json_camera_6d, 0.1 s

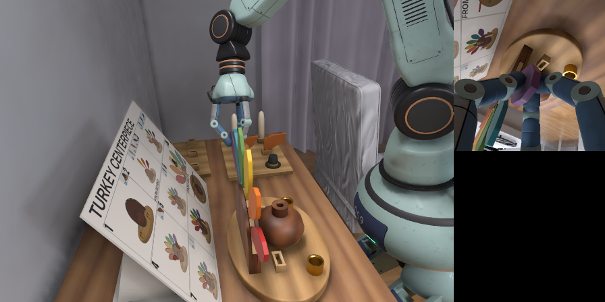R 18 -24 696, 4 100 3, 100 -4 9, 3, tips 0 -12 146, 7 6 144, -5 6 144. Base. Camera 481, -6 -88 -47
{"arm": {"position": [0.018, -0.024, 0.696], "rotation": [-0.093, -0.031, 0.995, 0.995, -0.038, 0.092], "gripper": 0.003, "thumb": [0.000, -0.012, 0.146], "index": [0.007, 0.006, 0.144], "middle": [-0.005, 0.006, 0.144]}, "base": [0.000, 0.000, 0.000]}

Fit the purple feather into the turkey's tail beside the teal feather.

{"arm": {"position": [0.019, -0.020, 0.694], "rotation": [-0.097, -0.031, 0.995, 0.995, -0.033, 0.096], "gripper": 0.000, "thumb": [0.000, 0.000, 0.140], "index": [-0.003, -0.002, 0.137], "middle": [0.004, -0.003, 0.137]}, "base": [0.000, 0.000, 0.000]}
